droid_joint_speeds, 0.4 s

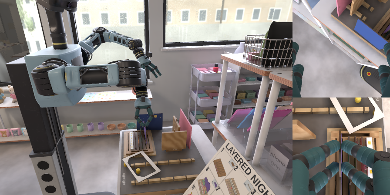R joints 94 7 -114 92 -92 101 84, 414 -94 150, 2 -57 -82, -100 -1 -2, 0, tips 19 -9 129, 19 8 129, -19 6 131, -19 -9 131. L joints -38 115 41 122 -72 46 -97, 479 189 302, 36 -42 -83, -78 -62 -3, 112, tips 19 66 131, 19 -66 131, -19 -66 131, -19 66 131. Torso joints 835. Base. Camera 352 -891 637, 8 92 -39, 99 -10 -2

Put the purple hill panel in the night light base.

[0.02, -0.04, -0.07, -0.03, 0.04, -0.06, 0.00, 1.00, 0.000, 0.016, -0.006, 0.000, -0.023, -0.008, 0.000, -0.023, -0.010, 0.000, 0.023, -0.010, 0.00, 0.00, 0.00, 0.00, 0.00, 0.00, 0.00, 0.00, 0.000, 0.000, 0.000, 0.000, 0.000, 0.000, 0.000, 0.000, 0.000, 0.000, 0.000, 0.000, 0.000, 0.000, 0.000, 0.000]
